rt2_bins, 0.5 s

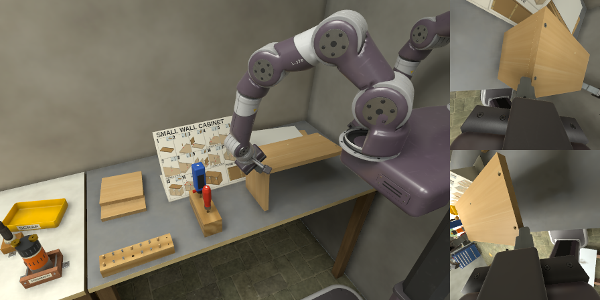R 388 -110 1006, 20 51 -83, -16 -82 -55, 0. L 400 276 1004, 27 -53 -80, 4 -83 56, 0. Base. Camera -307 698 1659, 76 -31 -57, -39 -92 -2

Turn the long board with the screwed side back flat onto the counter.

0 136 127 164 129 161 130 255 133 127 164 129 161 130 255 128 128 128
